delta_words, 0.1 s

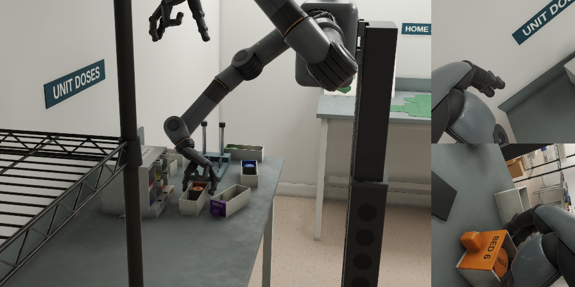R -56 731 1737, -13 86 -49, 97 1 -25, 71, tips 17 3 124, 28 91 125, 6 91 124, -13 40 66. L -82 183 1368, 0 100 0, 98 0 -21, 96, tips 17 13 122, 29 -106 123, 6 -107 125, -13 -40 67. Base. Camera 771, 0 31 95, 100 0 0

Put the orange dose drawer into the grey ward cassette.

R right 0 close 8t500504500i500496500m500495500r500500500 L right 0t500500500r500500500
